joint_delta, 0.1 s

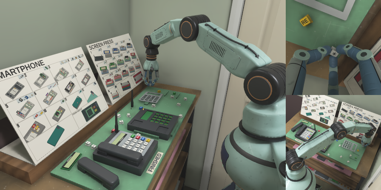R joints 39 58 52 5 65 -31, 505 -427 47, 0 0 -100, 98 -18 0, 12, tips 0 -13 146, 13 7 147, -13 7 147. Torso joints 282. Base. Camera 159 755 526, 29 -86 -41, -95 -32 2

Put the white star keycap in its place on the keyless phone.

R483427621497469424488t500502500i497498499m503498499 B500500500
